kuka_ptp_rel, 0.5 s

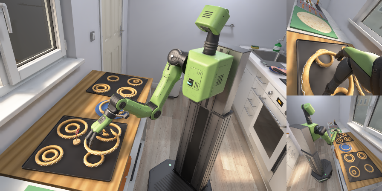R joints 23 1 104 -88 2, 585 -160 55, 3 1 -100, 100 -3 3, 96, tips 16 -24 117, 21 106 123, 5 104 124, -9 28 88. Torso joints 700. Base. Camera 928 519 758, -58 -65 -49, -77 63 7

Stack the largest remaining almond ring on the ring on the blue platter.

PTP_REL {A1 -7.89, A2 6.09, A3 13.40, A4 -5.15, A5 9.47}
